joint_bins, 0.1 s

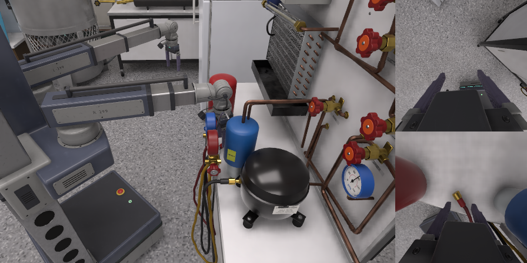R joints 34 53 53 0 -86 -2, 480 -465 46, 5 -3 -100, -54 -84 0, 50. L joints 0 155 188 0 -90 0, 793 170 46, 0 0 -100, 0 -100 0, 80. Torso joints 575. Camera -166 -932 763, 56 52 -65, 68 -73 0

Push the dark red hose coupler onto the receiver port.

128 128 128 128 128 128 160 128 128 128 128 128 128 255 127
